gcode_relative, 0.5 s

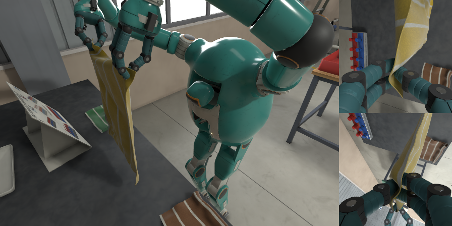R 509 -104 1335, 31 67 -67, -90 -1 -43, 0, tips 0 -4 146, 12 5 148, -12 4 147. L 509 128 1334, 41 -14 -90, -91 -1 -41, 0, tips 0 6 146, 12 -4 148, -12 -3 147. Base. Camera 667 527 1513, -45 -67 -59, -81 58 -4

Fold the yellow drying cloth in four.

T1 G91 G1 X-29.7 Y-8.9 Z-19.3 A0.0 B3.2 C0.0 S0.0
T2 G91 G1 X-29.6 Y-6.7 Z-9.1 A0.8 B3.0 C0.0 S0.0
